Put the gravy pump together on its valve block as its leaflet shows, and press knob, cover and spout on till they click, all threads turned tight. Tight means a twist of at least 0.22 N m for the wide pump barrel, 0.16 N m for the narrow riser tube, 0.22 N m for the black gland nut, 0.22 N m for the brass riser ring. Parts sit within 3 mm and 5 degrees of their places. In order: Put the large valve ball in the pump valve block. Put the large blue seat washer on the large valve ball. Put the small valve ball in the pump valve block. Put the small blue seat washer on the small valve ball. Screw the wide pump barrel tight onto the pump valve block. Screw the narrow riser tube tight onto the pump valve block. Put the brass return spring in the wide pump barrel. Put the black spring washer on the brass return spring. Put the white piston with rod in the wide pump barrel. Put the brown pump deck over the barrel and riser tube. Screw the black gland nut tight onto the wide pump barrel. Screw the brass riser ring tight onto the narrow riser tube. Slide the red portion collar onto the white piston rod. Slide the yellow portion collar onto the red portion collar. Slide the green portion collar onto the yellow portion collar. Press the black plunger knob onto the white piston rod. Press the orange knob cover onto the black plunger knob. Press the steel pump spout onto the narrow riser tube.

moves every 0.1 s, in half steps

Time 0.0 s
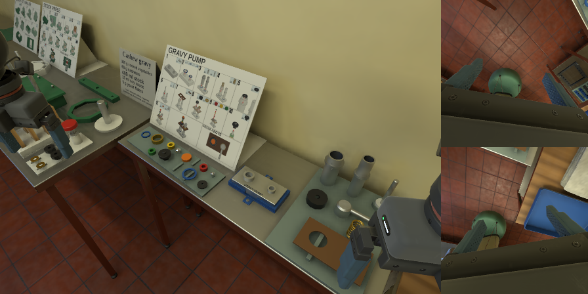C542 R546584284500600500599500484110e566520158 L405594353500600500599500484110e288556307

R497496497 L498498499
B501500500
B505499500
B511498500
B515497500
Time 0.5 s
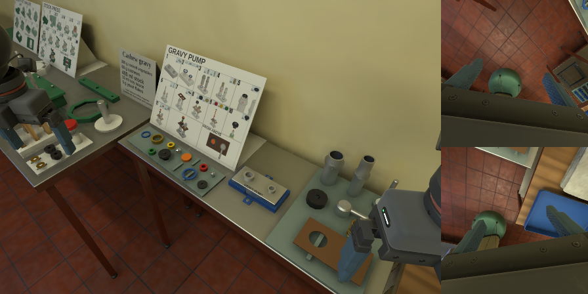C542 R547583287500600500599500484110e567520161 L406593356500600500599500484110e289556309

B519497500
B524496500
B528495500
B530495500
B531495500
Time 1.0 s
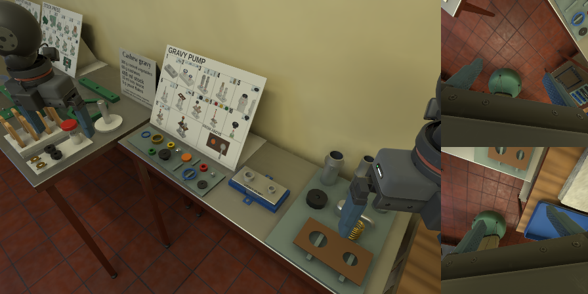C542 R551584299500600500599500484110e572520174 L410594369500600500599500484110e294556322

R497496497 B533494500
B533494500
B533495501
B530495501
L495494495 B528495500
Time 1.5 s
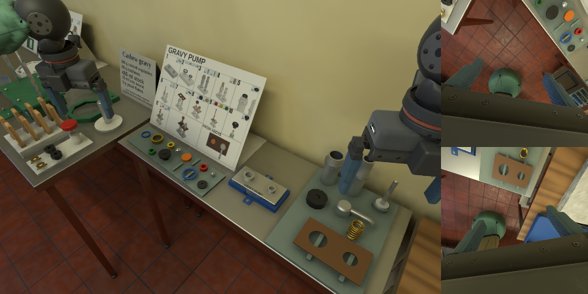C542 R557584318500600500599500484110e577520191 L416594388500600500599500484110e299556339

B526496500
B521496500
B517497500
B512498500
B507499500
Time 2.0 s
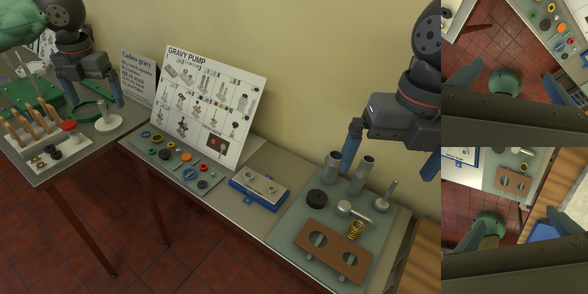C542 R561584327500600500599500484110e581520200 L419594396500600500599500484110e302555349

hold
hold
hold
hold
hold
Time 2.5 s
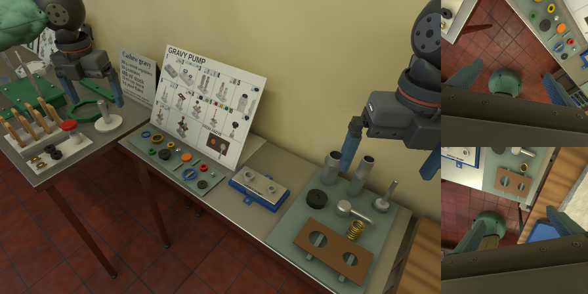C542 R561584327500600500599500484110e581520202 L419593397500600500599500484110e303556350

R507510511500500500460 L510512506500514500460
R518524522500500500460 L522526513500530500460
R532544538500500500460 L539548525500548500460
R544562553500500500460 L556564536500566500460
R550570562500502500480 L566574542500574500460e585540520
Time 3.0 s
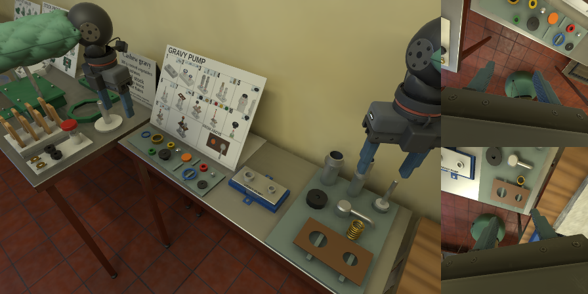C542 R568594336499600499599501484060e581520210 L428604402499600499587500451070e312562353

R552574563 L568578541501578498461e587542518
R550570560 L563574540501576498500e586548514
R550570562503500497500 L565576540502576500500e593550510
R550568562 L565576540502570500500e598548507
R545564557 L561576539502562500500e597548503
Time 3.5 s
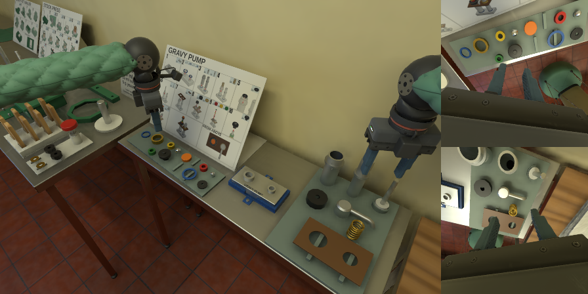C542 R584617356500600499599500483058e579523231 L449628416499600499527499404031e334573356

R533548543 L558578535501566498500e597548499
R523530527 L549576531501568498500
R509508512 L531558519502550500500
L514538507502528500500
R497492497 L502516501501512498500
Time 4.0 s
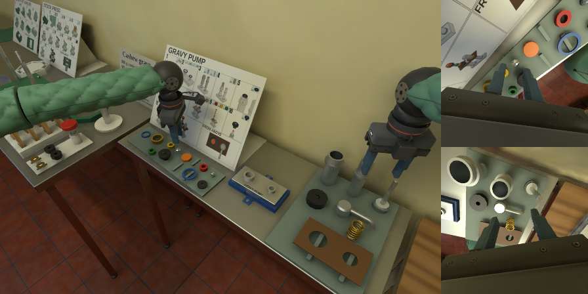C542 R589623361500600500599500483058e578526240 L459645422500600499483499401031e350582355

hold
L498498499502500500500
hold
hold
hold
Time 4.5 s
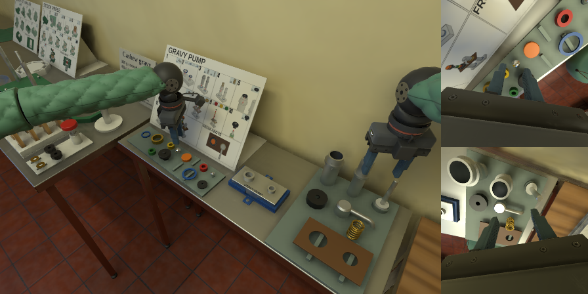C542 R589623361500600500599500483058e578526240 L459646422500600500483500402031e350583355

R497492497 L496494499
R495490495 L493492498
L495492497
R497494497
hold
hold
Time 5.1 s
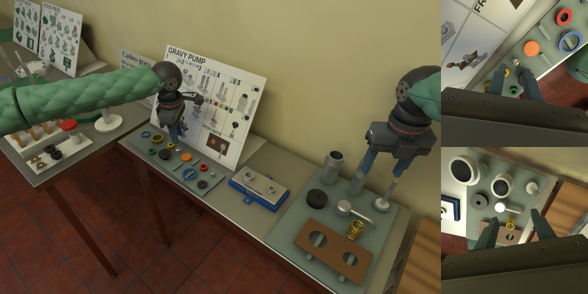C542 R588623361500600500599500483058e578526239 L459645422500600500483500402031e349583356

L492512494500490500500
L487526491500482500500
L490538492500486500500
L497544495e524528496
L500540498
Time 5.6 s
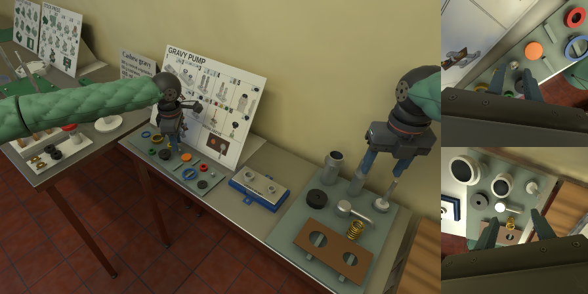C542 R588623361500600500599500483058e578526239 L457652421500600500492500400031e348587355

L500528498
L497514497
L497504497
hold
hold
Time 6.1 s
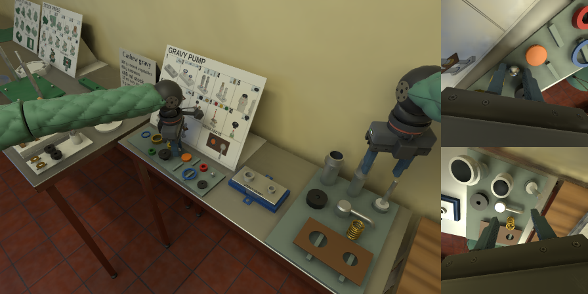C542 R588623361500600500599500483058e578526239 L457658421500600500492500400031e348589355

L498496499500500500484
hold
hold
hold
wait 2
L501478496
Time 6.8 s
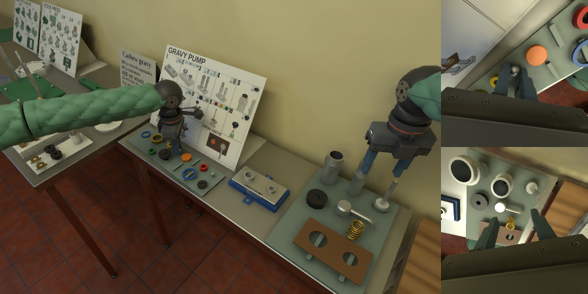C542 R588623361500600500599500483058e578526239 L457658421500600500492500400018e348589355

L510458491
L535446475500492500500
L564448458500482500500e566482494
L586456446500480500500e584488490
L593474442500482500500e589498485
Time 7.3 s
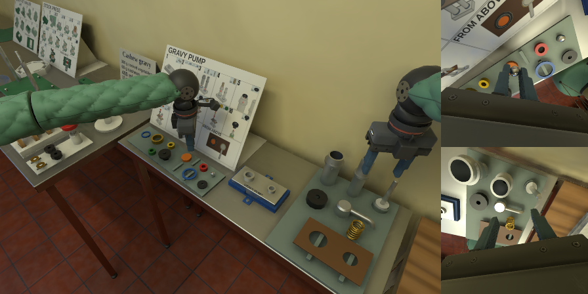C542 R589623361500600500599500483058e578526239 L473646411500600500504500400018e357583355

L596486440500482500500e599504482
L596488440500480500500e597506476
L595488440500478498500e601506475
L596488438501480498500
L594490438502480500500
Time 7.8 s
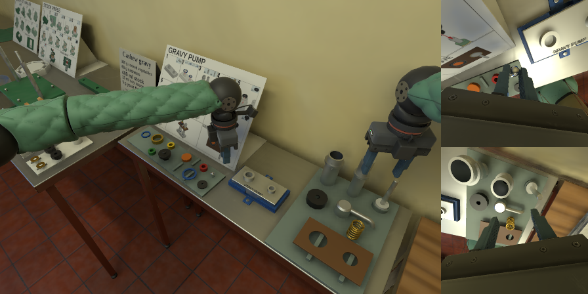C542 R588623361500600500599500483058e578526239 L500644395500600500523500403018e378582350

L589488443500480500500
L567492455500486500500
L544494469500492500500e563504470
L517494486500496498500
L503494495
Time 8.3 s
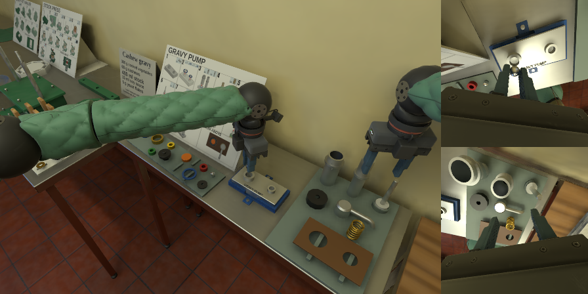C542 R588623361500600500599500483058e577526240 L514643386500600499533500405018e393582344

hold
hold
hold
hold
L498508499
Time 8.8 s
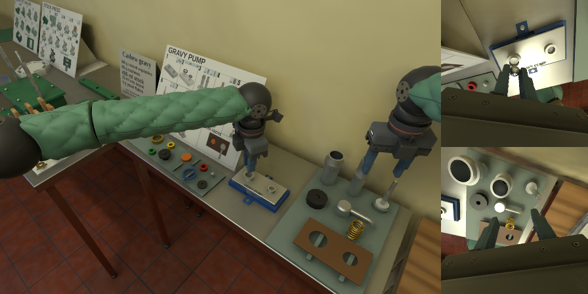C542 R589623361500600500599500483058e578526239 L514643386500600499532499405018e393582344

L498518499
L498522499
L498520499
L498520499
L498518499
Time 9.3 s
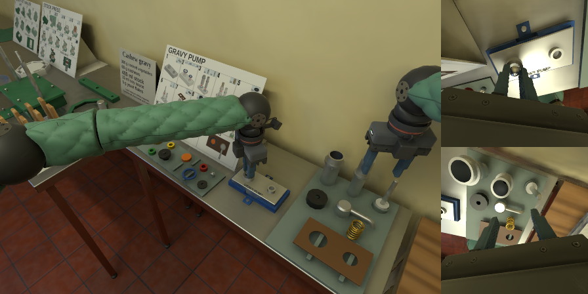C542 R588623361500600500599500483058e578526239 L514650386500600499532499405018e394586344

L497510497502498500500
hold
L497496497500500500500
L498496499
hold
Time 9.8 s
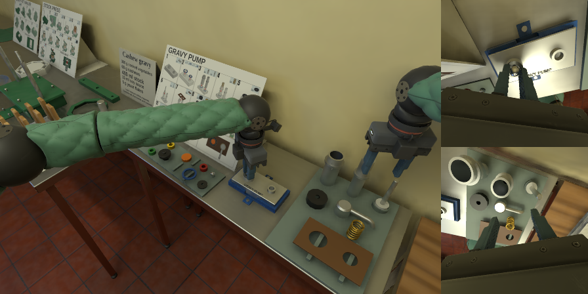C542 R588623361500600500599500483058e578526239 L514651386500600500533500406018e394587344

L498496499500500500510
hold
hold
hold
hold
hold
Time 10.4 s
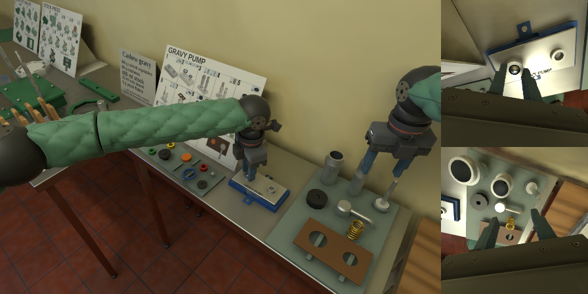C542 R588623361500600500599500483058e578526239 L514651386500600500533500406028e394587344

L496480499500500500530
L489466498
L460462504500496500500e482486509
L428468509500494500500e447490521
L405480515500494500500e426502526
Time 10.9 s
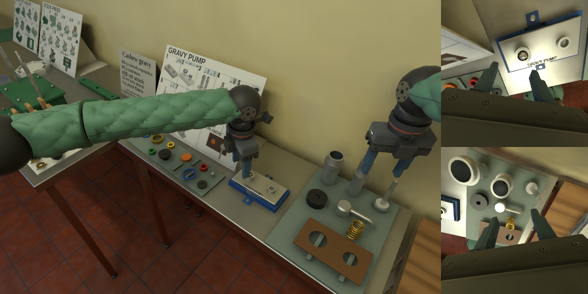C542 R588623361500600500599500483058e577525240 L509645387500600500535500406058e384583348

L399496514500494500500e424510525
L397506515e419510522
L399510514500496500500e420514517
L400512514500494500500e425516514
L411514513498494500500
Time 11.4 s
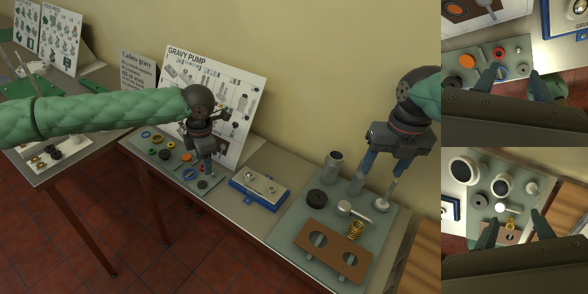C542 R588623361500600500599500483058e578526239 L479646392500600501540501408058e357583355

L434516510498496500500
L460516504
L482508500500498500500
L496500499
hold
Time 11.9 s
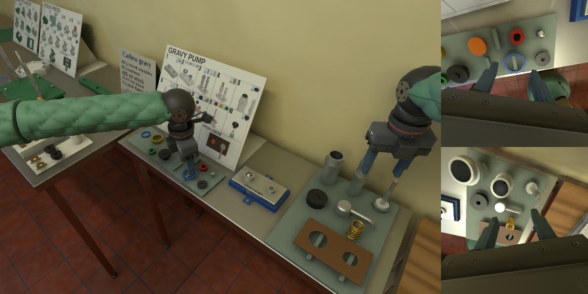C542 R588623361500600500599500483058e578526239 L469650394500600500542500409058e348586356

hold
L498512499
L498528499
L498534499
L498530499
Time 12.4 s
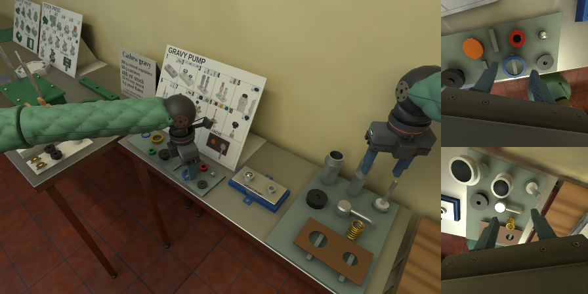C542 R588623361500600500599500483058e578526239 L469655394500600500542500409058e348589355

L498518499
Le518506498
hold
hold
L497498497500500500485
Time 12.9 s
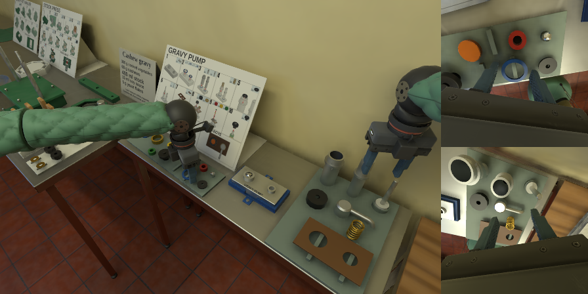C542 R588623361500600500599500483058e578526239 L469658394500600500542500409058e348589355

hold
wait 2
L498496499500500500497
hold
L500496498500500500496
hold
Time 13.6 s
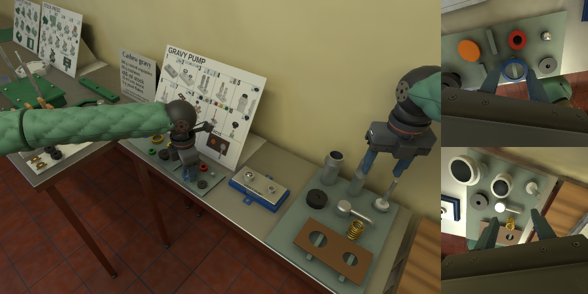C542 R588623361500600500599500483058e578526239 L469658394500600500542500409045e348590355

hold
L500480498
L505464497
L529452493
L559452488e579484493
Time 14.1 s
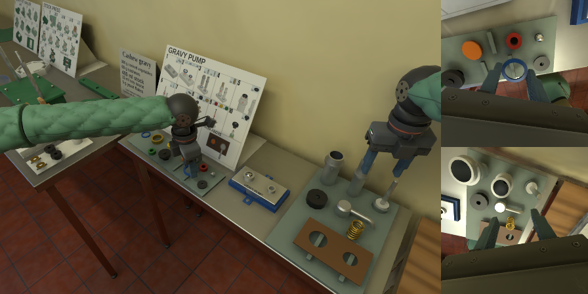C542 R588623361500600500599500483058e578526239 L471653394500600500542500409045e351587355

L583460484e602488488
L595474483e613496481
L601486482e619504473
L597490483e616506468
L592492482e619508463
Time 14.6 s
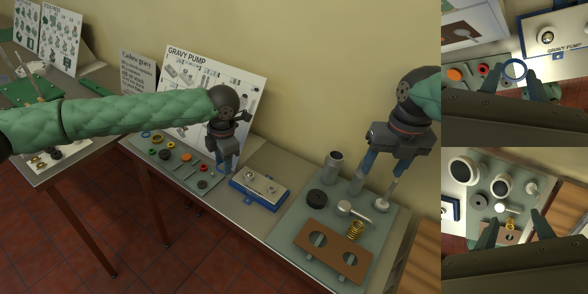C542 R589623361500600500599500483058e578526240 L499646389499600499542500409045e377583350

L585494484e616506460
L565492486e592504463
L541496490
L517494496
L503494497
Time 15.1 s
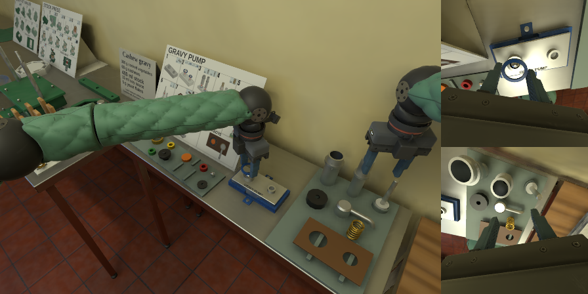C542 R588623361500600500599500483058e577526240 L514645386500600500542500409045e394583344

L498496499
hold
L497498497
L497506497
L498514499
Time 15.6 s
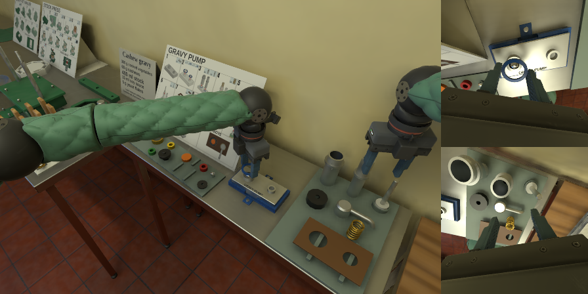C542 R588623361500600500599500483058e578526239 L515646386500600500542500409045e394583344

L498518499
L498518499
L498518499
L497518497
L497516497
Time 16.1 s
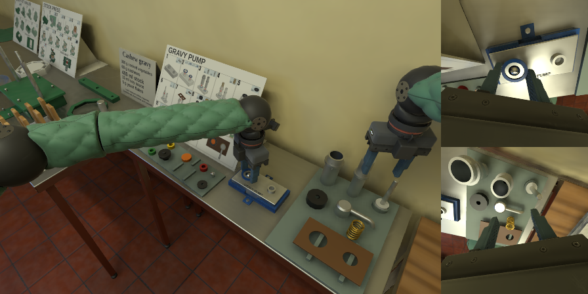C542 R588623361500600500599500483058e578526239 L515652386500600500542500409045e394587344

L498514499
L498508499
hold
hold
L497496497500500500510
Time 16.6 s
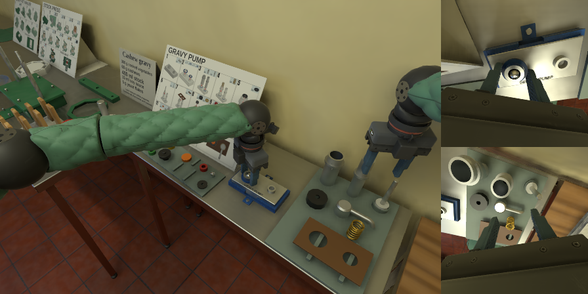C542 R588623361500600500599500483058e578526239 L515654386500600500542500409045e394589343

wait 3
L498496499
hold
hold
L494476499
L484456502500498500500
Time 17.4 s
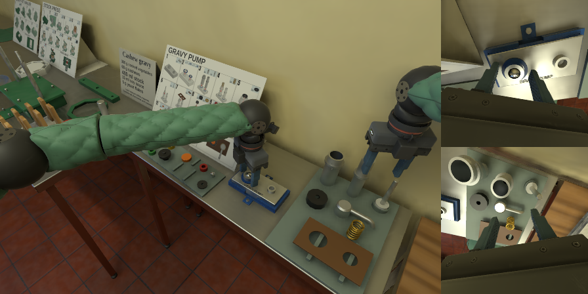C542 R588623361500600500599500483058e577526239 L514653386500600500542500409055e394588344

L451450510500482500500e468480512
L414456519500466500500e434482526
L391474526500460498500e415500531
L393498526500462498500e415510525
L422518519500472500500e449522512
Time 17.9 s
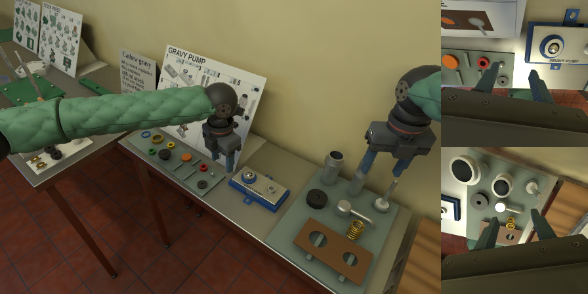C542 R588622361500600500599500483058e578526239 L495645391501600500563500422055e371583352

L461526507499486502500e490528500
L484518500499494502500e507520496
L494506499500498500500
L496496499
hold
